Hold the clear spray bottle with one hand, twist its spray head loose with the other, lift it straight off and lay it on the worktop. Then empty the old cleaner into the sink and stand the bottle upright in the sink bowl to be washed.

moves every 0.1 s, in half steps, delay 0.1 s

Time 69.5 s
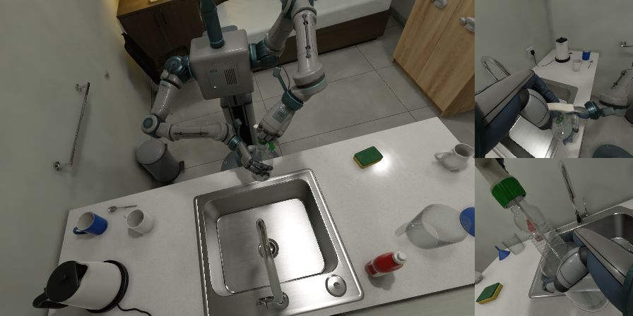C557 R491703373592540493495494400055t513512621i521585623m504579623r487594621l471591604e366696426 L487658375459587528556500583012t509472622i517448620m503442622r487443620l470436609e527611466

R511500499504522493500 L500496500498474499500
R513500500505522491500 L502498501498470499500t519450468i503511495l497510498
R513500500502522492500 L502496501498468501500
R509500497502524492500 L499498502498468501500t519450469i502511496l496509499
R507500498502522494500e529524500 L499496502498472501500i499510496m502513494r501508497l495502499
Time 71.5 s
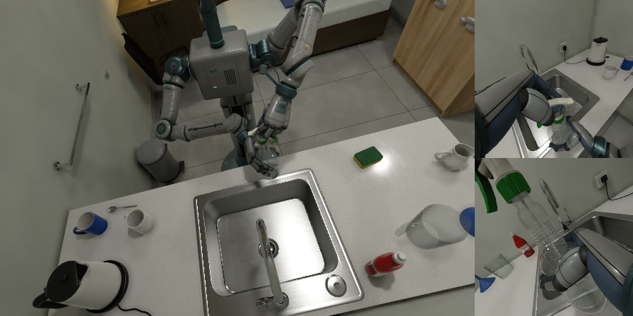C557 R495702371588531464463495407055t518512622i520585623m504578623r487594621l471589604e378704425 L487658374450587505512501599010t521466622i526440622m505440623r487445619l473443607e541615480

R499502498504528499500 L502496507499450502500t502460474m500517491r501506498l500501500e536532504
R497502497504530499500 L500494506499446502500
R497502495505530497500 L499494504499446502500e506506500
R497500495503532497500 L499494502499446502500t502459474m500517492r501504498e490492497
R497502497502530499500 L499494504500446500500e480482496
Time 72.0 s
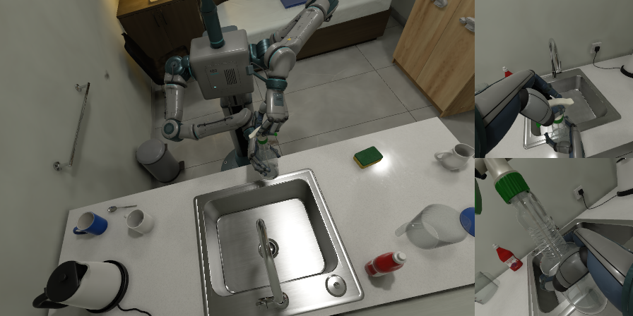C557 R494702370576530442441495420054t517512621i521585623m504578623r487594621l472589604e388703423 L488658375453586483468501595011t520466622i526441622m505440622r487445619l473444607e549622481

R499502498502530499500t498535492 L501494504500446500500e472476496
R499502498503532497500 L499496504499448502500r501508497l500499500
R498502499503532497500 L499496504499446502500e452464494
R496502499502528499500 L499494504501450502500
R496502499502522499500 L499496502501460502500
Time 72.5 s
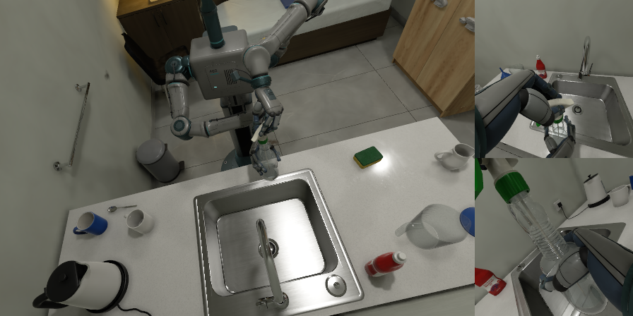C557 R492702369556530423420496440054t517512621i521585623m504578623r487594621l472589604e402698420 L488658375467586462427501568011t520467622i526442622m506440623r487445619l473444607e540614480

R498502499501516496500 L499496502502482501500t500474488i496512496m499509496r501503499e476486495
L501494502502496501500t500497499i500501500m500501500r500501500e505504491
Rt497535492i499486500 L504486501t500502500i500498501m500498500r500498500l500498500e513510491
L502468501t501503499i501496501m501496500r500495500l500495500e515512492
R500500500501496498500 L500454500500506500500t500506499i500488502m500490500r500491499l500493500e524516490
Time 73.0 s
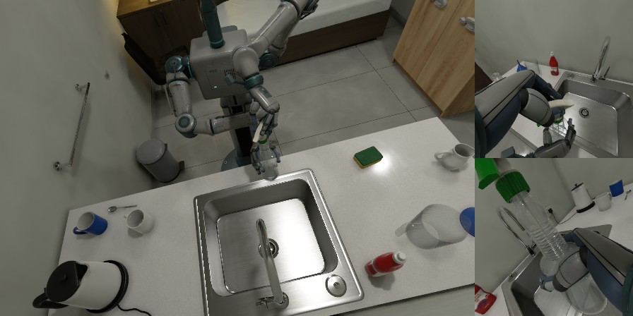C557 R492702368546531417413496450054t517512621i521585623m504578623r487594621l471589604e407694420 L488657375473587458416500554014t519470623i526441622m506439623r487444620l473443607e534611478

R499496502501488498500e480518503 L498448499500518500500t498516499i498482501m500481500r500483500l499482500e538528486
R501498502502480499500 L499458498500532500500t497513500i498483500m499484500r500481500e554546479
R504498501500472500500t496535492l507490502 L501480498500544500500t497508500i497490499m498492500r500487500l500487499e570570469
R506498502500466500500 L503496497500552500500i497497499m498500500l500493499e569578470
R506500502500464500500 L502502494500556500500t499500500i497500499
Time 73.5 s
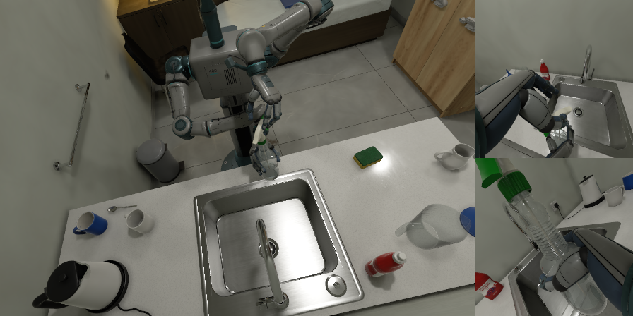C557 R492703369557531424421497439054t517512621i520585623m504578624r487594621l470588605e401699421 L487646375465587465430500572047t517483622i524421624m505420623r487423620l472424607e546622473

R503498503500464500500 L497500497500556500500m500501500
R500496506500464500500t495535492l506491502 L494498500500556500500
R500498506500464500500e447516511 L494498500500556500500
R501498504500464500500 L496500499500558500500t499499500
R501500502502464501500 L499500498500558500500
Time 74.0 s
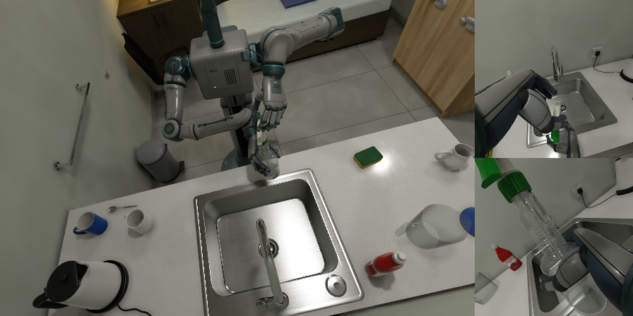C557 R494703370579531447445496416054t517512621i520585623m504579624r487594621l471588604e386704423 L486646375452587488476500597047t516484622i521422623m504422623r487422620l472420607e556635469

R501498502500464500500 L496500499498556499500
R501498504501466498500 L495500503498556499500
R501498504500466500500e464496510 L494500505501556498500
R501498504500464500500t494534492l507491502 L497500503501556498500
R499500504500464500500 L498500501500556500500
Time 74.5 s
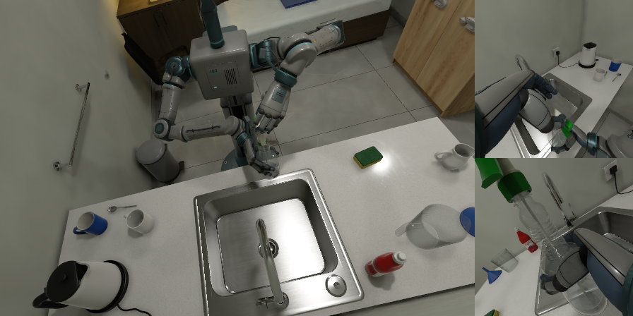C557 R496703372592530475475497403054t517512621i520585623m504579624r487594621l471588604e375704426 L485646376452587514528500596046t515483622i521422623m504422623r487422619l472420607e555640462

R499500504500464500500 L497500503500556500500e471510450
R499500502502464501500 L496500505500556500500
R499498502499468502500 L498500506500552500500
R498496501499474502500 L499500504500542500500
R498496501500482500500 L499500504500528500500
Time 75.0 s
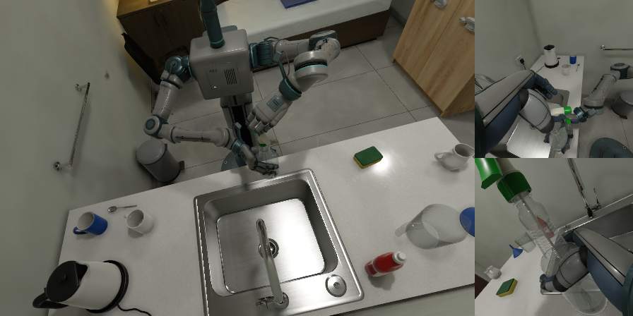C557 R496703375595530506508497400054t516512621i520585623m504579624r487594621l471589604e368696425 L485646377465587536572500569046t515483622i521422623m504422623r487422619l472420607e547642449

hold
L501498502501502498500
R501500502499500502500
L500500500500500500500
R500498500
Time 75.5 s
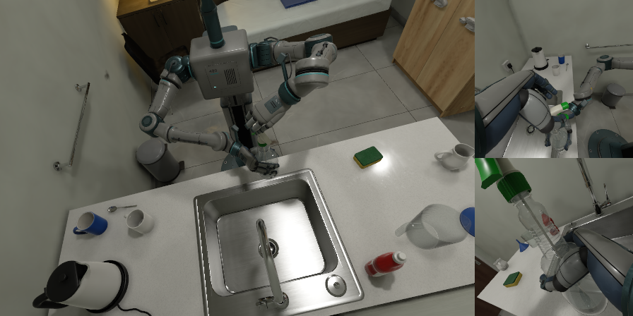C557 R496702375594530514516497401054t516512621i520585623m504579624r487594621l471589604e366692424 L486645378470587540581500559046t515483622i521422623m504422623r487422619l472420607e544641446

hold
R501498498t493534492i500486500 L501506498i500501500m500501500r500501500
R500500494496500501500 L500522492
R498500491493500502500 L502536486t500497500i500502500r500503500l500502500
R497500489493500502500 L502546486t501488498i500506500m500503500r500502500
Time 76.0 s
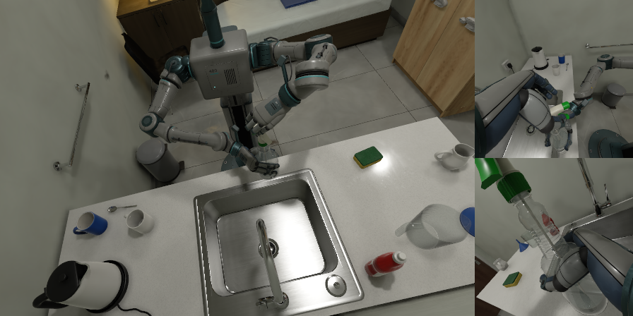C557 R496702374594531514516495401054t516512621i521585623m504579624r487594621l471589604e367691424 L486648377470587540581500559045t515483622i521422623m504423623r487422620l472420607e544642445

R498500491 L502546492t500497500i500502500m500501500r500503500l500503501
R499500496498500501500 L501536498t501486497i500508499m500505499
L499522502t500495501i500508500m500509500r500509500l500511501
L499508502t500492501i500510500m500512500r500512500l500511500
Lt499501501i500508500m500510500r500511500l500511500
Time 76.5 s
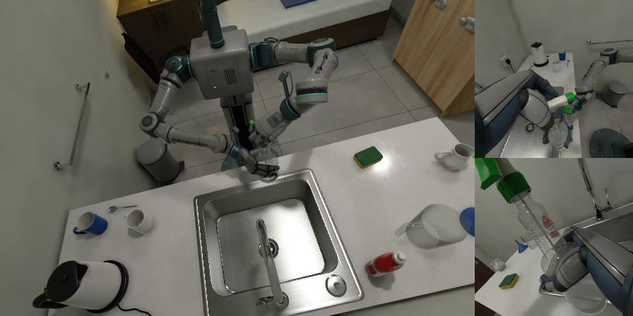C557 R496703372594532513516492402054t516512621i521584623m504579624r487594621l471589604e367691424 L486658375470587540581500559026t516470620i521430623m504428622r487427620l472425608e546646446

L500500500t499498500i500504500m500505500l500502500
Lt500496499i500502500m500501500l500502500
Lt502481493i499509497m500503498
Lt504472487i499515495m500507497
Lt503476489i499514496r501505498l500504500
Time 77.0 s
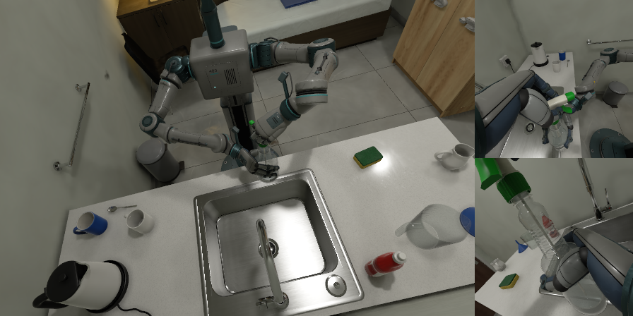C557 R496703372594532512516492402054t516512621i521584623m504579624r487594621l471589604e367691424 L486658375470587540581500559013t515466621i521438623m504437622r487437620l472435608e546646446

R500500500498504499500 L500498500500494500500t505468482i499520493m500510496r501508497l500504500e504506501
R500500500498510499500 L500498500500484500500t506463477i499524491m501512495r501509497
R502500501499518502500e509544511 L500498500500472500500t507461475i500526490m501513495r500507498l500503500
R502498501499526502500 L498496499500458500500
R500500500500532500500 L498496499500448500500t506460474l500504500
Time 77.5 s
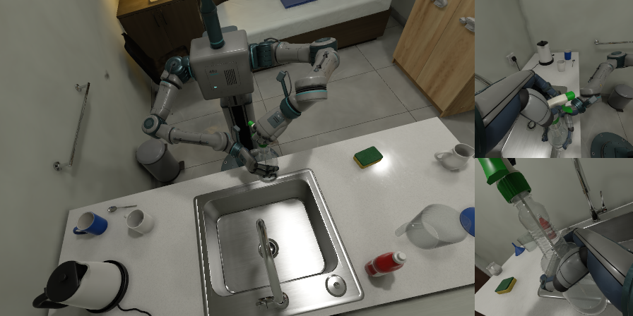C557 R496703372595532506509492401054t516512621i521584623m504579624r487594621l471589604e368696425 L486658375466587537573500568010t516464621i525440622m505439622r488439619l473438608e549647448

R499498498498534499500 L499496498499446502500r501507498l500504499
R499498498498534499500 L499498498499448502500
R499500496498534499500e534528504 L501498496500448500500
R501500498500534500500 L501498496500446500500l501499500e516492532
R501500498500534500500 L501498498500446500500
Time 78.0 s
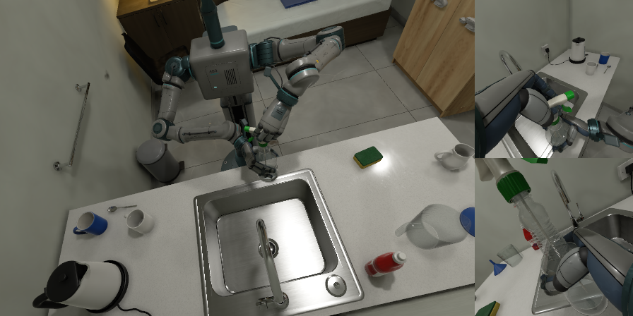C557 R495703370592532477479492403054t516512621i521584623m503579624r487594621l471589604e374706427 L485658373453587516533500594010t516464621i521439622m505440622r487440619l472442607e557645460

R499500498498534501500 L501498498500446500500
R499500498498536501500 L499498498500446500500
R499498498498536499500e548506493 L499498496499446502500
R498498499498534499500 L501498496501446502500
R498500499498534499500 L501498498502446501500
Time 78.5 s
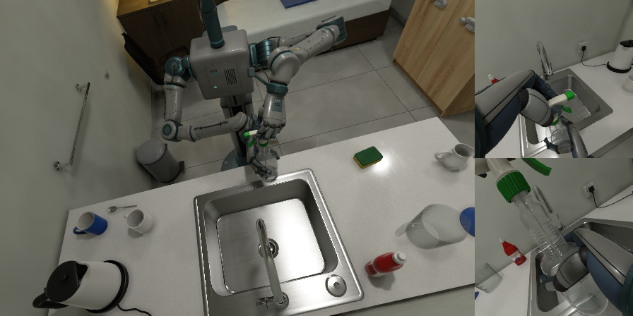C557 R494703368580532450450492414054t516512621i521584623m503579624r487594621l471589604e385708425 L485658371451587491483501599010t516464621i521439622m505440622r487440619l473440608e558640467

R499498498498534499500 L501498498502446501500e475458501
R498500499498534501500 L501498498501446502500t505460475l500501500
R498500499498534501500 L502498499499446502500
R498500499500534500500e556486496 L502500499500446500500
R498498499498536499500 L501498498500446500500
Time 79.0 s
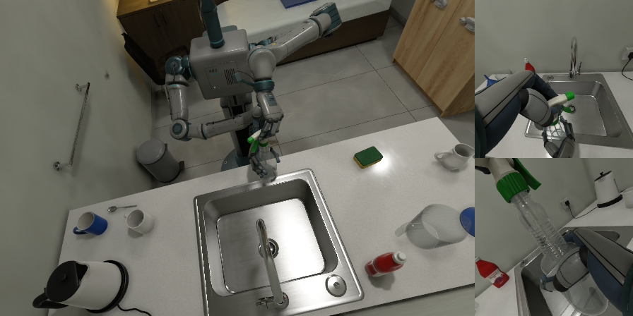C557 R492703367561533428426491433054t515512621i521584623m503579624r487594621l471589604e398704423 L486658370461587469438500578010t516464621i521439622m505440622r487440619l473440608e550628468

R498500499498532499500 L501498498501450502500
R500498500498524499500 L501498498501462502500e452466492
R499500502500516500500 L500498500499476502500t502476488i500515495m500507497r500504499l500501500
L500496500499488502500t500498499i500501500m500501500r500501500l500501500
L500488500t500502500i500498500m500498500r500498500l500498500
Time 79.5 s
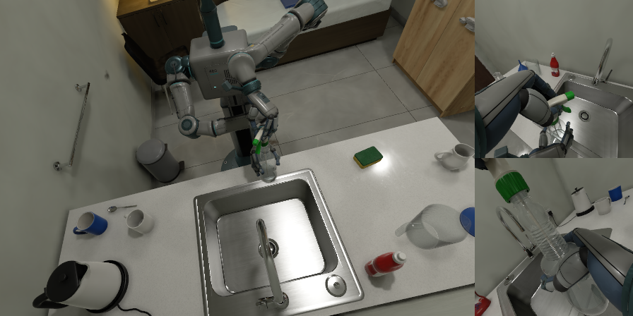C557 R491703366542532415412492453054t515512621i521584623m503579624r487594621l471589604e409700422 L487657369476587456413501549010t516464621i521439622m505440622r487440619l473440608e537617467

L500470500t500503500i499496500m500496500r500496500l499495500
R500500500498498501500 L498454501500506500500t501509499i500490500m500490500r501495499l500490500
R502498501498490499500 L497450503502518501500t500518500i500483500m500483500r500483500l499485500e517510505
R502498501500480500500 L501456504500532500500t500514501i500488500m500487501r500486500l500487499e539526503
R504500501500472500500 L503480503500546500500l500490499e556542502
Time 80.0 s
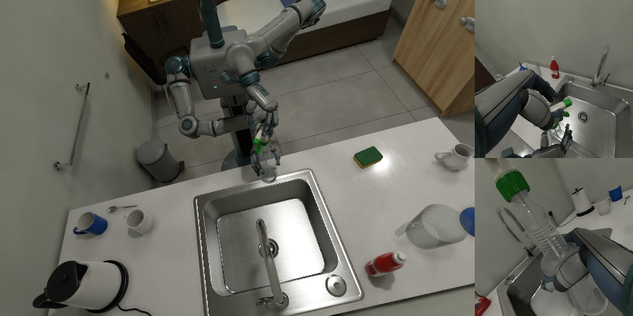C557 R491703366544532416413492451054t515512621i521584623m504579624r487594621l471589604e408700422 L487649369474587458415500553031t516475621i521429623m505429623r488432619l472430608e537616468

R504498501500466500500 L501496502500554500500i500499500m499499500e560552501
R503500503500464500500 L501502502500556500500
R501498502500466500500 L501500504500556500500l500499500
R501498502500464500500 L501500504500556500500l500499500
R503498503500464500500e447516511 L501500502498556499500
